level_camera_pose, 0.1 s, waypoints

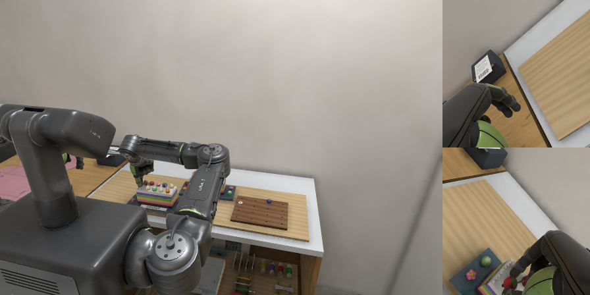R -312 559 899, 0 100 0, -7 0 100, 6, tips 15 31 125, 15 61 126, 7 44 70, -10 40 62, -21 39 56. L -579 524 915, 0 100 0, -26 0 -97, 69, tips 15 -5 124, 23 -89 125, 6 -88 125, -10 -40 66, -22 -39 60. Base. Camera 1536, 0 42 91, 100 -1 0
R422640475500600500493500600006t500500500i500500500m500500500r500500500l500500500 L355631479500600500474500403069t500500500i500500500m500500500r500500500l500500500 B500500500

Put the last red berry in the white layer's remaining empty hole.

R422640475499600500493500600000t501505498i501495498m500500501r500500501 L355631479500600500474500403070r500500499 B500501500
